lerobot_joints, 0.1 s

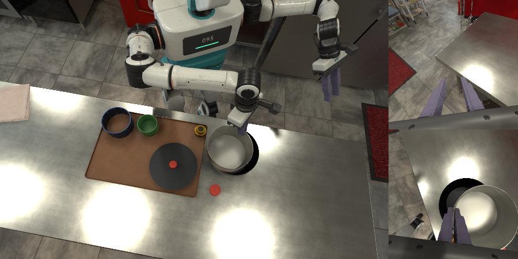R joints 121 12 -99 72 -66 87 28, 526 -12 1150, 17 11 -98, 52 -85 0, 4. L joints 103 76 -76 119 -110 88 56, 514 391 1147, 64 18 -75, 26 -96 0, 38. Torso joints 379. Camera 723 -302 1883, -33 16 -93, 36 93 3
{"right_j1.pos": 120.6, "right_j2.pos": 12.1, "right_j3.pos": -99.1, "right_j4.pos": 72.4, "right_j5.pos": -66.2, "right_j6.pos": 86.6, "right_j7.pos": 27.9, "right_grip.pos": 3, "left_j1.pos": 102.6, "left_j2.pos": 75.5, "left_j3.pos": -76.5, "left_j4.pos": 119.1, "left_j5.pos": -110.1, "left_j6.pos": 88.4, "left_j7.pos": 55.9, "left_grip.pos": 30, "t1.pos": 379.0}

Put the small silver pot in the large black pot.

{"right_j1.pos": 120.3, "right_j2.pos": 8.8, "right_j3.pos": -99.2, "right_j4.pos": 70.4, "right_j5.pos": -66.6, "right_j6.pos": 86.2, "right_j7.pos": 29.5, "right_grip.pos": 0, "left_j1.pos": 102.6, "left_j2.pos": 75.6, "left_j3.pos": -76.5, "left_j4.pos": 119.1, "left_j5.pos": -110.1, "left_j6.pos": 88.3, "left_j7.pos": 55.9, "left_grip.pos": 30, "t1.pos": 379.0}
